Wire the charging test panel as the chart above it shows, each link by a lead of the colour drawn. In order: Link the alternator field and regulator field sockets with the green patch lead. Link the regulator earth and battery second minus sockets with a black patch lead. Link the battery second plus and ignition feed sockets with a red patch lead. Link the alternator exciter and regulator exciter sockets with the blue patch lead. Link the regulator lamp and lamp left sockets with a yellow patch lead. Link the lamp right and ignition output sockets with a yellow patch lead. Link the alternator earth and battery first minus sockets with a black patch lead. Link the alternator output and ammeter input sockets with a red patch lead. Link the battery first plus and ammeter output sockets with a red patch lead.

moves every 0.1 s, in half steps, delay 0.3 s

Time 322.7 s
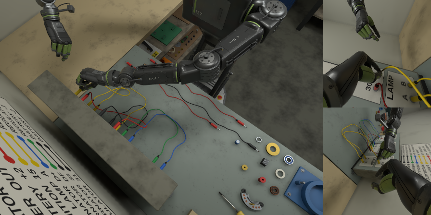C567 R385669388458576451576499435009t515529624i515564625m507544574r490540566l479539560e432637480 L409677352428559464568550446000t517460624i517448624m506456568r490459560l479460555e533649354

R572532508504518498500 L570456538i500498500m500499502r500500502l500500501e546534464
R582540502506526494500 L591470527500498502500r500500502e558538457
R578538496511530491500 L598494501500498502500
R568534494517530489500 L595514481r500501501
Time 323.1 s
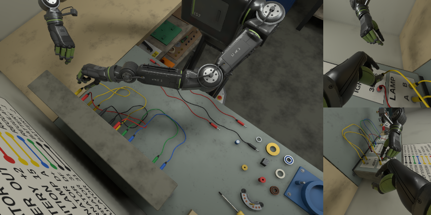C567 R389673386458577452575500434009t515529624i515564625m507544574r490540566l479539560e433638485 L412673356429560463569549447009t515470624i515436625m506458573r490459564l478461559e539660350

R560530493521528487500 L592526471e580542466
R554524495523526485500 L590532469e584540470
R550520499523524485500 L592534469e588530473
R550518499525524487500 L592536467502496498500e587524477
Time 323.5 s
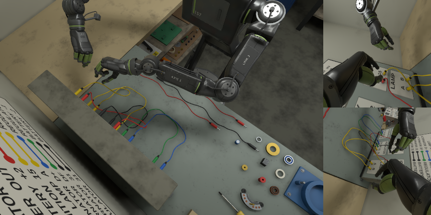C567 R405682388454583469559503420009t515529624i515564625m507544574r490540566l479539560e434637491 L433671358428558462569550447010t515471625i516436625m507457574r490459565l478461559e554669340

R550516497525524487500 L590536463504490494500e585522484
R550518497525522489500 L590538461507484488500e581518488
R548516497522522493500 L590534459507482486500
R548514497520522495500 L588534459511482485500
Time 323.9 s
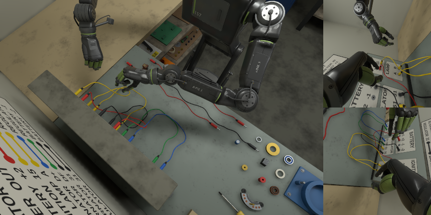C567 R416688388459591493544513411009t515529624i515564625m507544574r490540566l479539560e433632485 L452678351429559461570550448010t515471625i516436625m507456574r490460566l478461559e574676334

R548512499518520497500 L588532459513480481500
R548514499518520499500e504478454 L588528459515480477500
R548512499514518503500 L586526460517480475500
R548510499510518507500 L582522462517482473500
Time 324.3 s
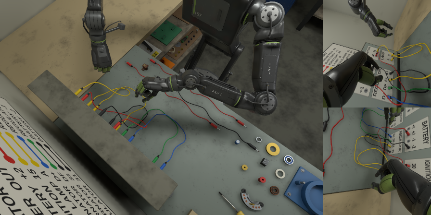C567 R427692388465592515530526408009t515529624i515564625m507544574r490540566l479539560e433628476 L472686342440567457580546461010t515471625i516436625m506456574r490460566l478461559e592679333

R546512500508518506500 L580520464517482473500
R546510500506516508500 L576516464515482473500
R546508500503516510500 L574514466516482471500
R546508502499516512500 L576512468516482471500
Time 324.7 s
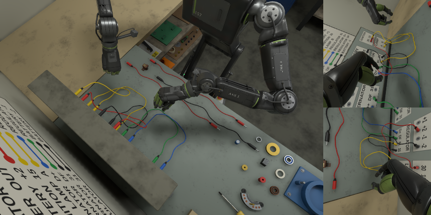C567 R437695388466589530516537408009t515529624i515564625m507544574r490540566l479539560e435624468 L492693333460582459592534479010t515471625i516436625m507456574r490460566l478461559e606674331

R546510502497516514500 L578512468516484471500
R548510502495516514500e514486457 L580510466514482469500
R552510503495518516500 L586508464510482468500
R554508503493520520500 L590508465506482470500
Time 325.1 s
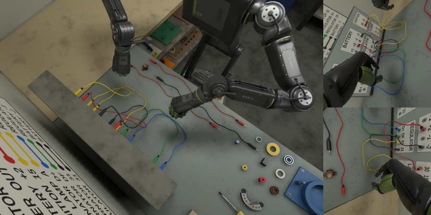C567 R447697388464586536501539408009t515529624i515564625m507544574r490540566l479539560e436622460 L510697326484593466599516496010t515471625i516436625m506456574r490460566l478461559e616667331

R554510503489520519500 L592506465501480474500
R554510503487520519500 L594506467497478478500
R556512505485522521500 L596506469491478482500
R556514505485522521500 L596506471485478485500
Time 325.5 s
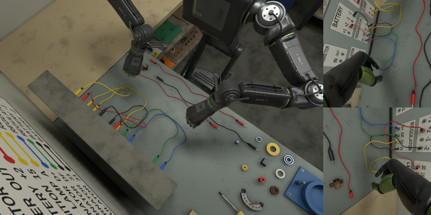C567 R457699389458582538484535408009t515529624i515564625m507544574r490540566l479539560e440619450 L530700318509596473599494510010t515471625i516436625m506456574r490460566l478461559e624660332

R554514503485522519500 L596504473480478491500
R552514503485522515500e550516425 L594506473478476495500
R550514505487520513500 L587506477474476501500
R546516504489520511500 L581508478472476503500
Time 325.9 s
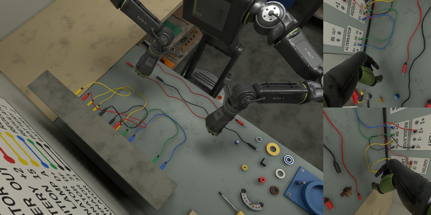C567 R469702389451579537465521409009t515529624i515564625m507544574r490540566l479539560e447620434 L552701311527592471594481527010t515471625i516436625m507456574r490460566l478461559e637655337

R540518504489520509500 L577510480474474505500
R536522504492520508500 L573516482476474507500
R534526504496520506500 L569522484478474505500
R528530501498518504500e524556471 L561530485482472503500
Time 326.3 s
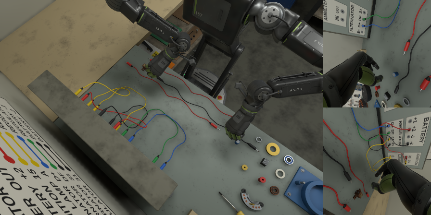C567 R480705389448577537449507414009t515529624i515564625m507544574r490540566l479539560e458625419 L573703305534585460587487547010t515471625i516436625m507456574r490460566l478461559e651646347

R520536501498512502500e509568484 L547540486486470499500
R510538503498508500500e504564492 L530548492492474498500
R502534502 L512548499498482496500
R498526502500500500500 L502540502498490496500
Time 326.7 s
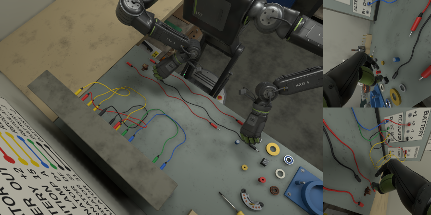C567 R488711390450577541437501422009t515529624i515564625m507544574r490540566l479539560e465635411 L588708300540579454576499565010t515471625i516436625m507456574r490460566l478461559e656640353

R498518502e498522502 L500528504
R500508504e496522504 L500512504500500500500
R500502504e498510502 L500504504
hold
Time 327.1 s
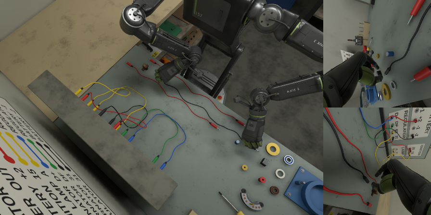C567 R489719390452577542434500425009t515529624i515564625m507544574r490540566l479539560e465644410 L593719299549577458566500575010t515471625i516436625m507456574r490460566l478461559e653647349

hold
hold
hold
L498496502
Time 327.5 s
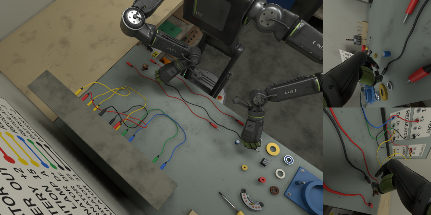C567 R489720390452577542434500424009t515529624i515564625m507544574r490540566l479539560e465647410 L593721299549577458566500575010t515471625i516436625m507456574r490460566l478461559e652647349

R498498504 L496496502
R496500504 L494496502
R498500504
hold
hold
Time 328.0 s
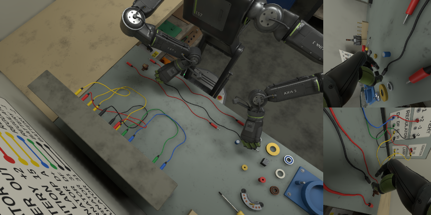C567 R489721390452577542434500424009t515529624i515564625m507544574r490540566l479539560e464647410 L592721299549577458566500575010t515471625i516436625m507456574r490460566l478461559e652648349

R500514508500498500500 L504508500
R499528512 L506520498
R500532508500498500500 L504524500
R500526504 L500522502
R500518504 L500518504
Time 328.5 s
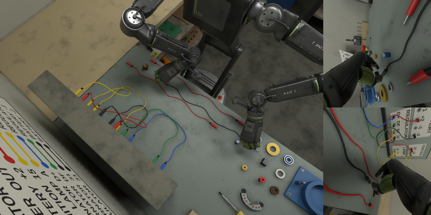C567 R488722390451577542435500424009t515529624i515564625m507544574r490540566l479539560e464648411 L592722299549577458566500575010t515471625i516436625m507456574r490460566l478461559e652648348

R500512502 L500510502
R500508502 L502508502t502499500
Li500500501
R500508502t502500500
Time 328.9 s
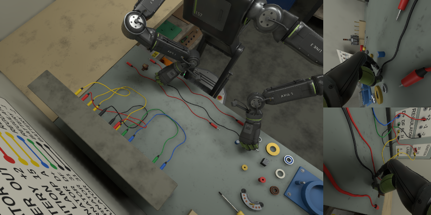C567 R488728391451576542436500424009t514529624i515564625m507544574r490540566l479539560e465652410 L593727298549576458566500575010t514471625i515436625m507456574r490460566l478461559e651650348

Rt503500500 Lt503499500
Rt502505500i500497500 L502508502502500500500t502493499i500505500
Lt502494500i501505500
Ri501496500 Lt502494500i501506500
Rt502505500i501495500 Lt501496500i501507499
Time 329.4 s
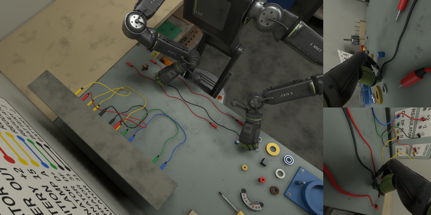C567 R488728391450576541435499424009t513529624i515564625m507544574r490540566l479539560e465652410 L593727298548576457566501575010t513471625i515437625m507456574r490460566l478461559e651651347

Rt502505500 Lt501495500i501508500
Ri501494500 Lt501497500i501509499
Rt501505500i501493500 Lt501497499i501506498
Rt501500500 Lt502492497i502510496m500500498r500500498l501500499
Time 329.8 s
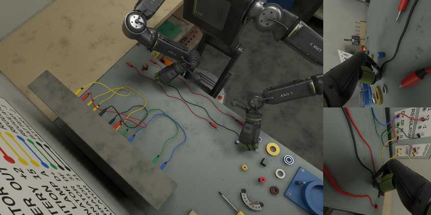C567 R488728391450576541436499424005t514534624i515562626m507544574r490540566l479539560e465652410 L592726298548576456566501575003t514465625i515439626m507456574r490460566l478461559e651651347

Rt501505498i501493497 Lt502489496i502513495m500500497r500500497l501499497
Rt502509497i502490496m500500497r500500497l500500498 Lm500500497r500500497
Rt502512496i502488495l501500497 Li502515495m500500497r500500497l501500497
Rt501510497m500500497r500500497 Lm500500497r500500497l500500498
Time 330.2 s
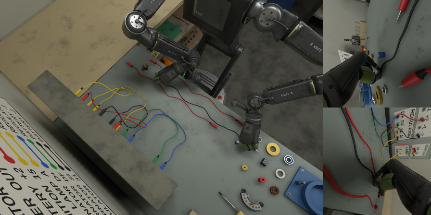C567 R488728391450576541436499424001t514536625i515560627m507544574r490540566l479539560e466652410 L592726298548576456566502575001t514464624i515440627m506456574r490460565l479461559e651651347

Rm500500497r500500497l501501497 Lm500500497r500500497l500500498
Rm500500497r500500497
Rm500500497r500500497l500500498 Lm500500497r500499497l500499498
R502506506t502510497i503486496m500500497r500500497l500500498 L504506504t501489497i503516495m500500497l500499498
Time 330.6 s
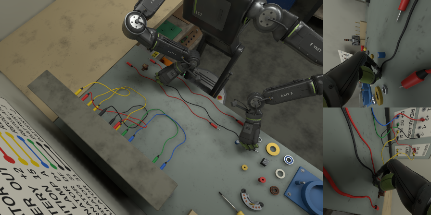C567 R488728391450576541436499424000t514538624i515561626m507544571r490540563l479539557e466652410 L592726298548576456566502575000t515463624i515440626m507456570r490460561l479461555e651651347

R502496506t502512496i503484495m500500497l500500498 L504496504t501487496i503518494m500500497l500499498
R504482506m500500497r500501498l500501498 L504482506m500500497r499499498l500499498
R506460504m500500497l500501498e500474498 L501460510t501486495m500499498
R508448504t501509497i501489496r499501499e498464498 L501446514t501490497i502512496m500499498r500499499l500499499
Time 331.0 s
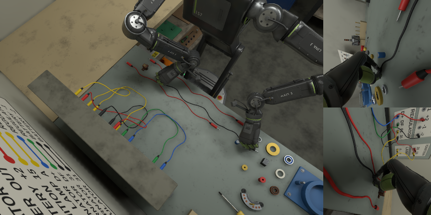C567 R488728391450576541436499424000t514538624i515561626m507544567r490540559l479540554e465652410 L592726298548576456566501575000t515463624i515440627m507456566r490459558l479460553e651651347

R508464506t500505499i500492498r499501499l500501499 L501462512t501493498i502508497m500499500r500498500
R502486504r499502500 Lm500500501r500499501l501500501
Rt501507498i501493498m500500501l500500501 Li501508497m500501502
Rr500500501 L498498500
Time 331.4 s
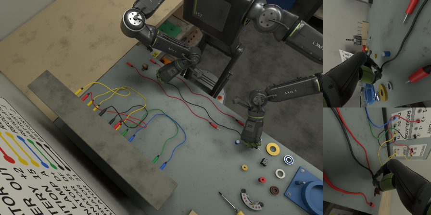C567 R490721391451577541436500423000t515537624i516560626m507545564r490541557l478541552e465647410 L593720300548577458566500575000t514464624i516442626m507455563r490458556l478458551e653647349

hold
hold
R498468494500496500500e504466496 L496468498e500498500
R497436484500490500500e506430498 L489436489
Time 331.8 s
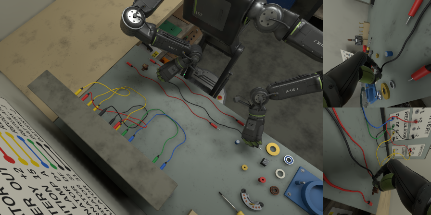C567 R490719391451577542436500423000t514536625i516559626m507544564r490542557l478541552e465646410 L593718300548577458566500575001t515464625i516442626m507456565r490457557l479458552e653646350

R495414476500480500500e506398506 L483416483
R493406474500472500500e505386518 L477408481m500500501r500501501l500501501
R489408471500466500500e492404534 L467412484500506500500
R486418469500464498500e480428545 L458420490498512500500
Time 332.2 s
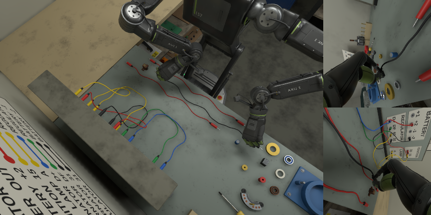C567 R490713389449577540438500421000t514537625i516560626m507544564r490542558l478541552e465639410 L591712298548577458566500575001t515464625i516442626m507456565r490457557l479458552e654645350

R480428467500464498500m499500501e473442549 L450430493498520504500
R478436467500464500500i501492498e469458550 L444442497497528510500
R476446469500466500500t501509497i502491497r500501500e463480550 L442454499497532516500
R475458471500470500500t501510496i502489496m500500499r500501499l501500499 L442462503497530520500t501491498
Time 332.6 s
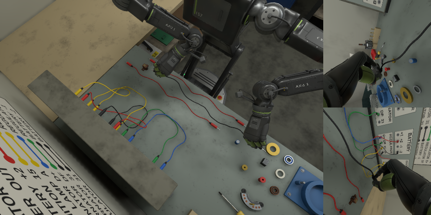C567 R487693381442577527459501409000t515537625i516560626m507544564r490542558l478541552e463618417 L585693294546577455569501572001t515464625i516442626m507456566r490458558l478459553e653645349

R475464473498472500500t501511496i502488496 L442470505495528522500t501490497i502510497m500500499r500499499
R475468473498472500500t501513496i502487496m500501498r500501498l500500499 L442478507493530524500t501491497i502509497l500499499
R473472475500474500500t501514495i502486495 L442484507491528524500t501490497i502510497m500499498
R473476475500476498500 L441488509491528524500t501489496i501512496r500499499
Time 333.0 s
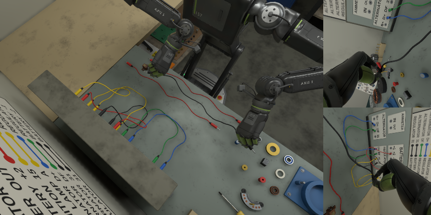C567 R482682373437577511484501401000t515537624i516559626m506544565r490542558l478541552e456612428 L571683293527580446583510555001t515465625i516442626m507456566r490458558l478459553e652644349

R473478473498474498500t502514495 L437492511491530522500t501492498i501508498
R473480473498474500500 L433494513489530519500t501491497i501510497
R471484470500472500500 L427500514487530515500t501492498i501508498m500501501r500501500
R470484470500472498500e482504531 L421506514487532511500t501491497i501510497e466524470
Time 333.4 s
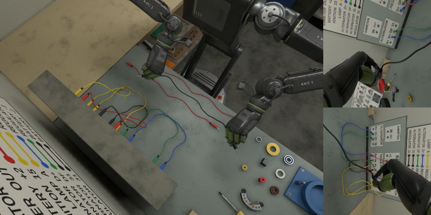C567 R476676366437577499504501400000t514537624i516559626m506545563r490543556l478541551e450611437 L557679294500578438589528535001t515464624i516442626m507455564r490457557l478458552e652644349

R468484470500472498500 L417510516486532503500i501509497
R470486468500470500500 L417512518484532495500l501501501
R471490470500472500500 L419520520489532487500r500500501
R473492473498474500500 L423522520491532484500
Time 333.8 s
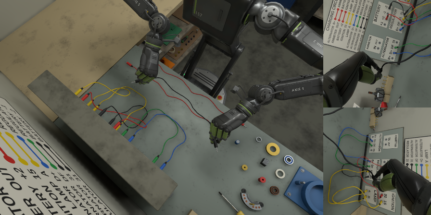C567 R470672358439578485525501403000t514537624i516559626m506545563r490543556l478541551e445612444 L540680295477572434591540511001t515464625i516442626m507456564r490458557l478458552e647649344

R475494475498476498500 L427522520491530482500
R477496477500478498500 L429526520491528478500t501490497i502510497r499500499
R479498477500478500500 L431528518493528476500t501491498i501509498
R477500477500478500500 L433530517495528476500t501490497i502510497l500499499
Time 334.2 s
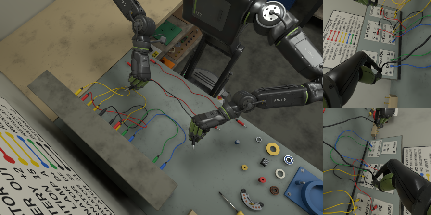C567 R464670350444578473545501411000t514537624i516559626m506545563r490543556l478541551e442614448 L521684298466568435594532485001t515464624i516442626m507456565r490458558l479459553e635655336

R475502475500478500500e500508492 L431534514497530478500t501489497i502512496m500499499r500499499
R475504473500478500500 L431538512499530480500t501487496i502513495
R474508469498476500500 L430542506499532482500t502486495i502514495m500499499r500499499l500500499
R468514464498476500500 L432544498499532484500t502484495i502515495m500500499
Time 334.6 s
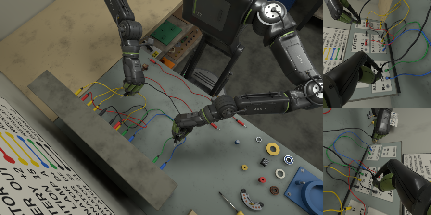C567 R459670344450579464559501419000t514537624i516559626m506545563r490543556l478541551e441616449 L506691301465571439592514464000t515464625i516442626m507456565r490458557l478459552e618654329

R464522462500482500500 L439544485501528490500
R466528462500488500500 L449540475500522496500
R472526466 L467528474t502485495i503516494
R479518477 L481518477500504502500
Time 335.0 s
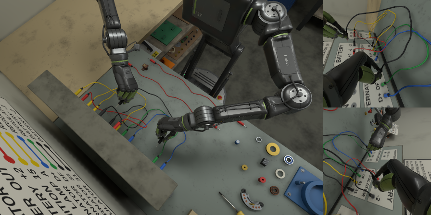C567 R453673335457578456572500431000t514537624i516559626m506545563r490543556l478541551e441622445 L490701302462576447582502443001t515464624i516442626m507455564r490457556l478459551e599654325

R491508489t502512496i502488496e507512480 L491508485t501487496i502514495
R496504496t501508498i501493498e505508488 L496502496t501492497i501509497
Rt501507498i501494498m500499501r500500501e502508492 Lt501493498i501508498m500500501
Rr500499501l501500501 Lt501492498r500501501l501500501
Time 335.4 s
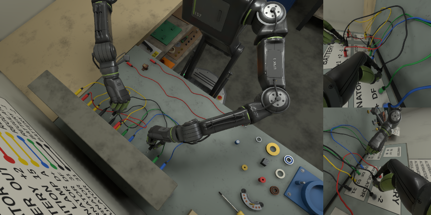C567 R446679327459579454576500434000t514537624i516559626m506545563r490543556l478541551e441632439 L481708295459577452576500435000t515464625i516442626m507455563r490457556l478459551e588660326

Rm500499502 Lm500501502
Rr500499501 Lr500501501
hold
R502496504500498500500
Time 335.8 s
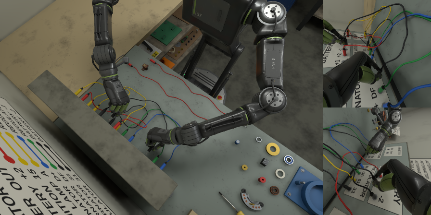C567 R446680327459579453576500434001t514536624i516559626m506545564r490543557l478541552e442632438 L481709295458577451576501435001t515465625i516442627m507455564r490458557l478459552e587661327

L502496502
R500498502 L504496500
hold
L502498502
hold
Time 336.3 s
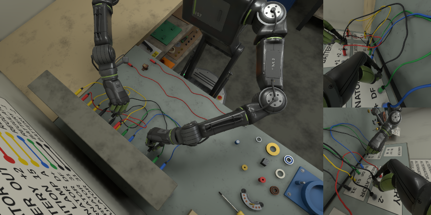C567 R446679327460579453576500435000t514536624i516559626m506544565r490542558l478541552e442632438 L481709295458577451576501435001t515464625i516442627m507456565r490458557l478459552e587661327

hold
hold
R496498498502502498500 L498498500500498498500
R490498493504502496500 L498498496502498496500
R490500491 L496498494
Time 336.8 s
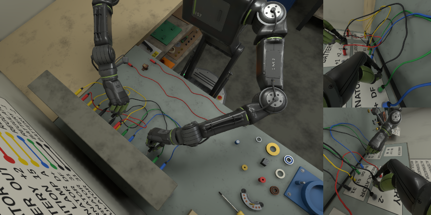C567 R446680326460579453576500435000t514536624i516559626m506544565r490542558l478541552e442633438 L481708294458577451576501435001t515464625i516442627m507456565r490458557l478459552e587661327

R492498494 L494496494
R496496496 L494496496
R496496498 L496496498
Rt501509498i501492498 L498498500
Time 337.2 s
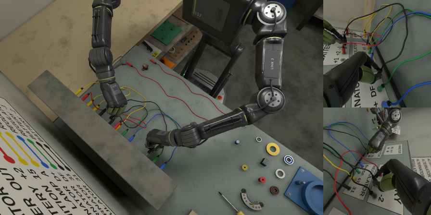C567 R444680324461580455576500434000t514536624i516559626m506544565r490542558l478541552e443634436 L480709293460578452577500436001t515464625i516442627m507456565r490458557l478459552e585661327

Rt500510497i501491497m500500499r500501499 L498500500
R494498500t500511496i501489496
R494498500498502500500t500512496i502488496m500501498l500500499
Rt500514495i502487495r500500499
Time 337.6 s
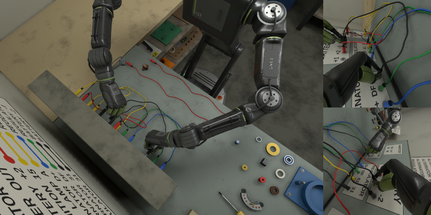C567 R444680324461580455576500435000t516537624i516559626m506544565r490542558l478541552e443634434 L479708292460578452577500436001t515464625i516442627m507456565r490458557l478459552e584661327

Ri502486495
hold
R496498500i502487496
hold
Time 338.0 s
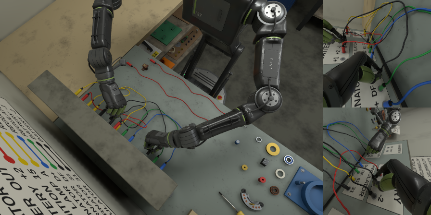C567 R444680324461580455575500434000t516537624i516559625m506545563r490543557l478541551e443635434 L479709292460578452577500436001t515464625i516442627m507456565r490458557l478459552e583661327

L500498502
hold
hold
R500498506 L500498502
